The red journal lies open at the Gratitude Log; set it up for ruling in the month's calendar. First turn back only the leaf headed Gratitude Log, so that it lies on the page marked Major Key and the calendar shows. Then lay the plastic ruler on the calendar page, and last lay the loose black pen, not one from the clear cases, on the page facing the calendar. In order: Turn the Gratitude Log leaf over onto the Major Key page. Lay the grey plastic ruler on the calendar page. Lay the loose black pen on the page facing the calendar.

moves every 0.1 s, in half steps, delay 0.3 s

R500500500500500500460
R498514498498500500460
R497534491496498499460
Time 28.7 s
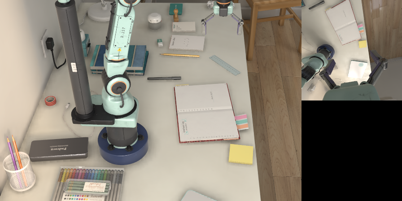C541 R540697546500600500599500490092e474650530

R497562483494498501460
R496584475490496500460
R492602470488496500460
R491614466486494500460
R492620462486496500460
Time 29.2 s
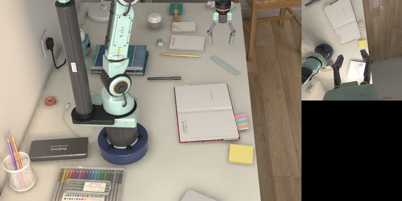C541 R539706544500600497600500491052e473650532

R492620462486494500460
R490620462486494500463
R490620462486494500500
R491620464486496500500
R491620466486496500500
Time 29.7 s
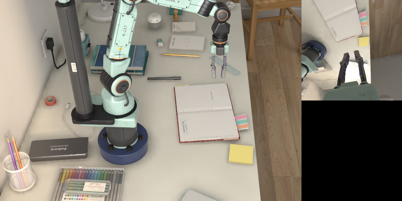C541 R537732536500599486600499495002e477651535

R493620469486496500500
R492622470488496502500
R494618475488496502500
R493610481488496500500e578560530
R496596485490496500500
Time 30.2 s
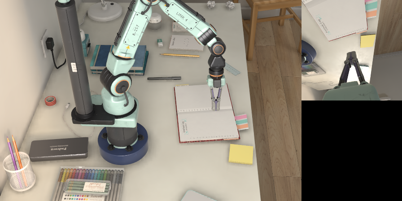C541 R536759528500597476600499499000e492658543

R498584490
R499568496498498500500
R498554498
R500534500
hold
